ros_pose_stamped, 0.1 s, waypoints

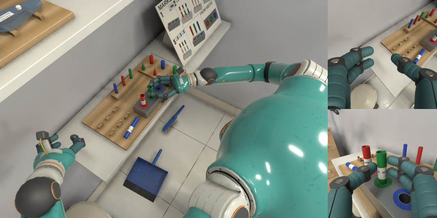R 506 5 87, 50 86 -3, 86 -50 0, 15, tips 0 -17 145, 12 15 146, -12 15 147. L 474 372 223, 70 -43 -57, -54 -84 -2, 29, tips 0 24 145, 12 -23 146, -12 -22 146. Base. Camera 64 391 790, 40 -41 -82, -73 -69 -2
right_pose: {position: {x: 0.5058, y: 0.0050, z: 0.0869}, orientation: {x: -0.620, y: -0.359, z: -0.605, w: 0.346}}
right_gripper: {position: 0.0154}
right_thumb: {thumb_x: 0.0000, thumb_y: -0.0173, thumb_z: 0.1455}
right_index: {index_x: 0.0115, index_y: 0.0152, index_z: 0.1464}
right_middle: {middle_x: -0.0115, middle_y: 0.0151, middle_z: 0.1469}
left_pose: {position: {x: 0.4744, y: 0.3718, z: 0.2225}, orientation: {x: 0.850, y: -0.252, z: 0.445, w: 0.123}}
left_gripper: {position: 0.0288}
left_thumb: {thumb_x: 0.0000, thumb_y: 0.0236, thumb_z: 0.1453}
left_index: {index_x: 0.0115, index_y: -0.0226, index_z: 0.1465}
left_middle: {middle_x: -0.0115, middle_y: -0.0221, middle_z: 0.1462}
base: {forward: 0.0000, left: 0.0000, turn_left: 0.000}

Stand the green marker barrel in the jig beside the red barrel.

right_pose: {position: {x: 0.5053, y: 0.0047, z: 0.0899}, orientation: {x: -0.620, y: -0.359, z: -0.605, w: 0.346}}
right_gripper: {position: 0.0193}
right_thumb: {thumb_x: 0.0000, thumb_y: -0.0201, thumb_z: 0.1455}
right_index: {index_x: 0.0115, index_y: 0.0181, index_z: 0.1464}
right_middle: {middle_x: -0.0115, middle_y: 0.0179, middle_z: 0.1469}
left_pose: {position: {x: 0.4744, y: 0.3718, z: 0.2229}, orientation: {x: 0.850, y: -0.249, z: 0.447, w: 0.127}}
left_gripper: {position: 0.0298}
left_thumb: {thumb_x: 0.0000, thumb_y: 0.0235, thumb_z: 0.1454}
left_index: {index_x: 0.0115, index_y: -0.0234, index_z: 0.1464}
left_middle: {middle_x: -0.0115, middle_y: -0.0232, middle_z: 0.1462}
base: {forward: -0.0006, left: -0.0003, turn_left: 0.000}
